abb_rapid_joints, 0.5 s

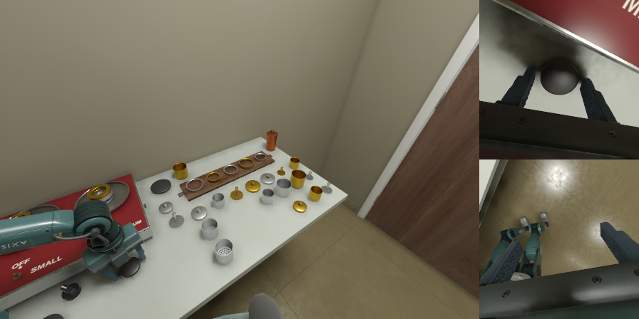R joints 132 77 -101 106 -72 115 -148, 358 -401 384, 0 0 -100, 0 -100 0, 110. L joints 53 77 -85 120 -113 68 99, 322 338 22, 0 0 -100, 79 -61 0, 64. Torso joints 476. Base. Camera 116 9 568, 79 8 -60, 11 -99 0
T_ROB_R: MoveAbsJ [131.7,76.8,-101.4,105.6,-72.1,115.3,-148.0], vmax, fine, tool0;
T_ROB_R: g_MoveTo 110.0;
T_ROB_L: MoveAbsJ [53.4,77.3,-85.1,120.2,-113.5,67.9,99.3], vmax, fine, tool0;
T_ROB_L: g_MoveTo 63.9;
Set_torso [476.1];
Set_base [0.0,0.0,0.0];

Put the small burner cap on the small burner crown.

T_ROB_L: MoveAbsJ [53.0,77.1,-85.2,119.9,-113.9,67.5,99.4], vmax, fine, tool0;
T_ROB_L: g_MoveTo 39.9;
Set_base [0.2,-0.2,0.0];
